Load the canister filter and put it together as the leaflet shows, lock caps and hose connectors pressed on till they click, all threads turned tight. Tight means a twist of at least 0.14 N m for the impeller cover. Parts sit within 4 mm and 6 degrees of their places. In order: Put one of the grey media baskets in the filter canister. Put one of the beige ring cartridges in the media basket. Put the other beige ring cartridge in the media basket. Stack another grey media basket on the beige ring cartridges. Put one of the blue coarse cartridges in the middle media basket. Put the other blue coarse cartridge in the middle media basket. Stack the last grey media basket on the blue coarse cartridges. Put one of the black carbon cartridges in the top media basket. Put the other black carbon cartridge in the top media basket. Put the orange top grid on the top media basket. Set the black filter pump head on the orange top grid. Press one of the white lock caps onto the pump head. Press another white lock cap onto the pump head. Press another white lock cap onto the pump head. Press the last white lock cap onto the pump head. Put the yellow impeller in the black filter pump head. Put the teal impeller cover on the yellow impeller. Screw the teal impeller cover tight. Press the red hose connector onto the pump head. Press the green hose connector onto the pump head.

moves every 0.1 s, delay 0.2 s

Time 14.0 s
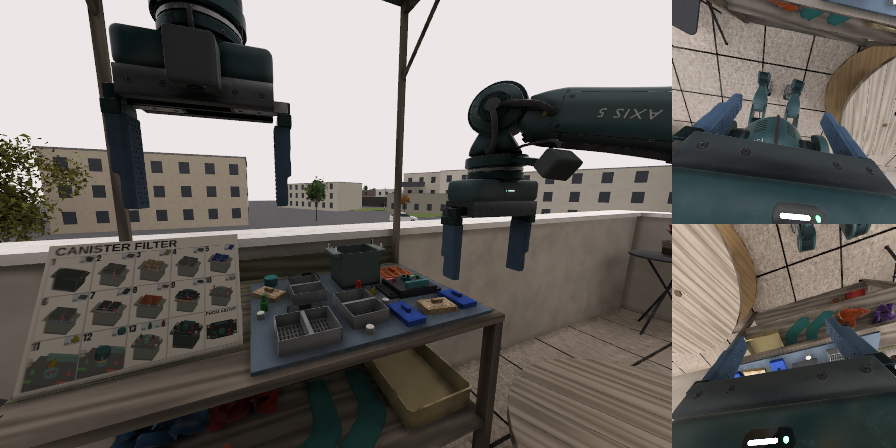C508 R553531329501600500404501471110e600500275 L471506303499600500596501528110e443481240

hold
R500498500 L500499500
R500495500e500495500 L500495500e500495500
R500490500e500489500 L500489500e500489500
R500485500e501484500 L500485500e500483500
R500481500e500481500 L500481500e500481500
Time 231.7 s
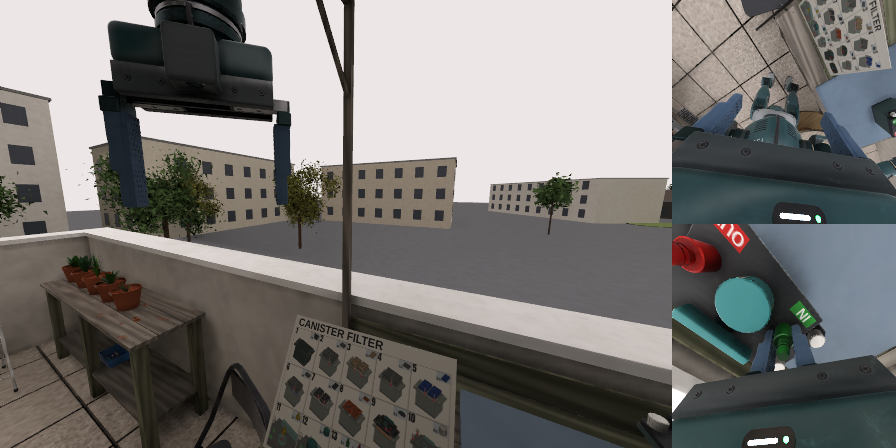C508 R657606323502600501415502447023e630557253 L471505303499600500596501528110e443481241

hold
R500496499
hold
hold
R500496499499500500511
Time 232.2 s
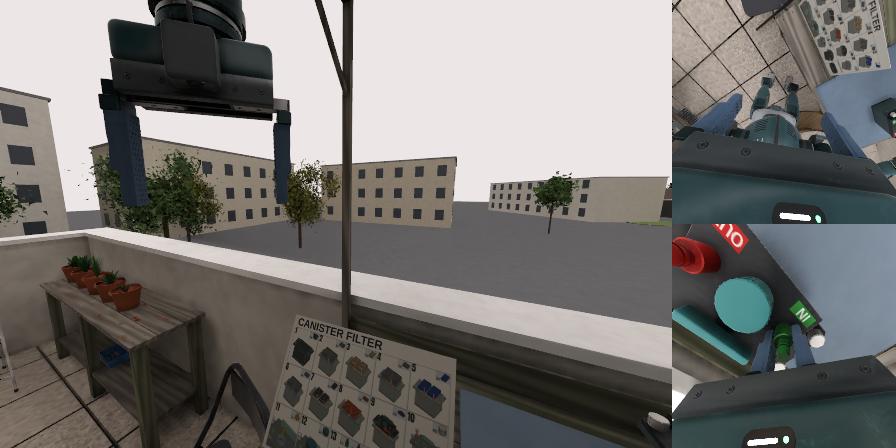C508 R656606323501600500415501448023e629557253 L471505303499600500596501528110e443482240

hold
hold
hold
hold
hold
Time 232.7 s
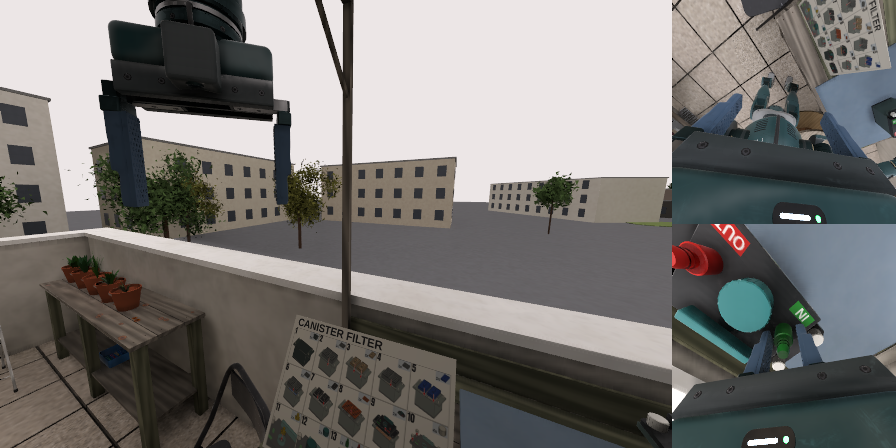C508 R656605323501600500415500448034e630556253 L471505303499600500596501528110e443482241

hold
R500483500500500500540
R498465499500500500540
R491455495500500500540
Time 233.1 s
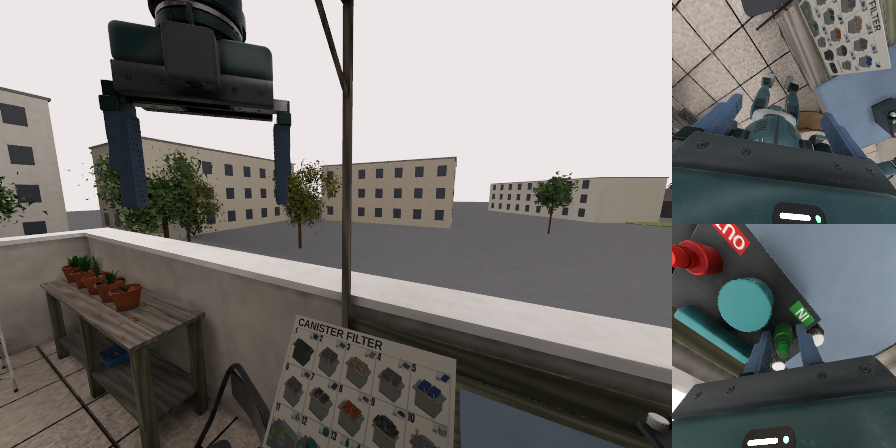C508 R656605323501600499415500448034e629556253 L471505303499600500596501528110e443481240

R483452488500500500534
R472460480e501490481 Le500499500
R463470474500501500500e500481470
R457477470e498476464
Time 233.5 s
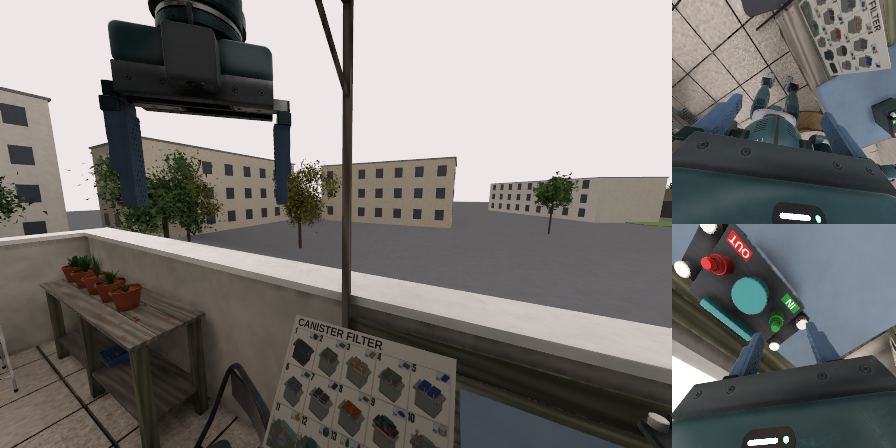C508 R652587320501600500415501448064e630555253 L471505303499600500596501528110e443482240

R456481470e495473463
R463486475e493473469
R472491481e492475476
R484495490e495486487
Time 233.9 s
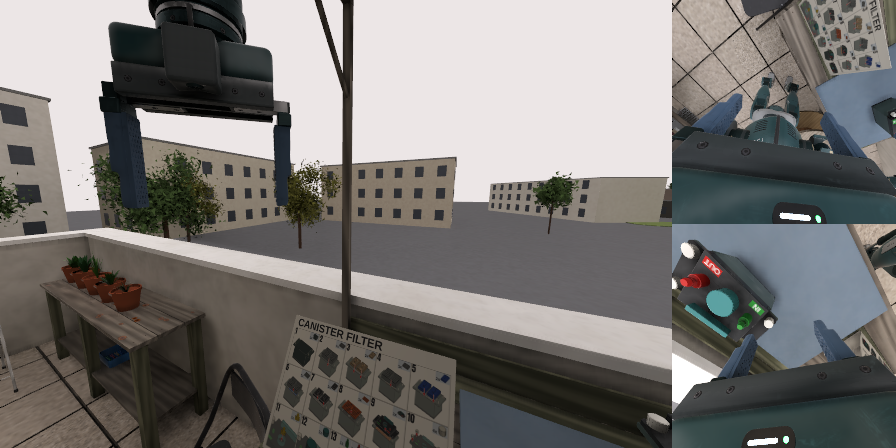C508 R635575309502600500414502449080e629546238 L471505303499600500596501528110e443481240

Re498495496
hold
hold
hold
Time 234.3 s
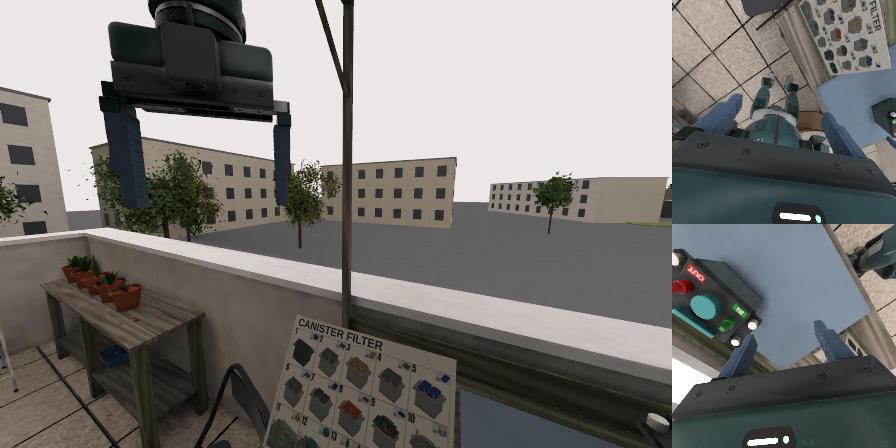C508 R627572304501600500414501448080e626539232 L471505303499600500596501528110e443481240

hold
hold
hold
hold
